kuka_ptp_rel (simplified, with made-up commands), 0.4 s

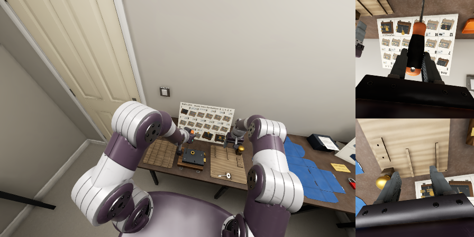R joints 6 43 26 69 0 42 -7, 537 -239 1031, 0 0 -100, -2 100 0, 60. L joints -20 -1 42 112 -1 -18 1, 475 39 1162, 66 -24 -71, 34 94 0, 32. Torso joints 869. Base. Camera 23 17 1748, 69 16 -70, 22 -98 0

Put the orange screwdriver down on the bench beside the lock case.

L: PTP_REL {A1 0.58, A2 5.35, A3 -6.32, A4 -4.29, A5 -3.05, A6 15.31, A7 3.05}
L: GRIP(19.9)
